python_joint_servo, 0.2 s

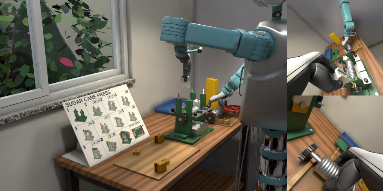R joints 74 56 -122 109 7 -46 100, 413 -269 42, 0 0 -100, 100 8 0, 43, tips 15 16 124, 20 73 125, 4 74 126. L joints 112 45 -109 118 96 -45 5, 408 93 318, -2 5 -100, -39 92 5, 22, tips 15 -29 124, 21 -66 125, 4 -67 125. Torso joints 405. Base. Camera -343 1433 647, 58 -77 -26, -80 -60 -2
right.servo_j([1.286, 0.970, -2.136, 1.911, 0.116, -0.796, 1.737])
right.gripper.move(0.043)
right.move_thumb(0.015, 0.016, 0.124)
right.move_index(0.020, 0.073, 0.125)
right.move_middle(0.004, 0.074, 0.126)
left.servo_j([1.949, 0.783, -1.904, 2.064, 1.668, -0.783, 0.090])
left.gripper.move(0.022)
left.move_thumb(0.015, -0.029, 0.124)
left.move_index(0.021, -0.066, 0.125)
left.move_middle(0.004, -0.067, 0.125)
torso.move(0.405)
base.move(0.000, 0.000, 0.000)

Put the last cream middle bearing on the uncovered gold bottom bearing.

right.servo_j([1.286, 0.972, -2.136, 1.915, 0.117, -0.800, 1.739])
right.gripper.move(0.028)
right.move_thumb(0.020, 0.053, 0.113)
right.move_index(0.020, 0.045, 0.116)
right.move_middle(0.005, 0.057, 0.121)
left.servo_j([1.887, 0.735, -1.849, 1.964, 1.805, -0.815, -0.176])
left.gripper.move(0.007)
left.move_thumb(0.017, -0.044, 0.119)
left.move_index(0.021, -0.055, 0.122)
left.move_middle(0.004, -0.062, 0.123)
